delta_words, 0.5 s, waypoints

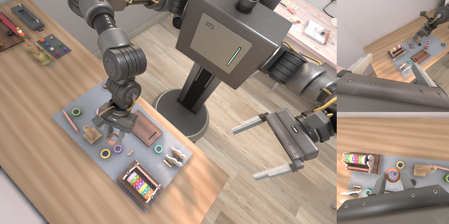R -88 598 163, -18 87 -46, -93 0 37, 37. L 261 372 84, -72 64 -26, -11 27 96, 110. Camera 1566, 16 89 42, 98 -18 0

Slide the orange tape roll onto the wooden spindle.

R left 98 up 7 away 47 cw 2 close 2 L right 0
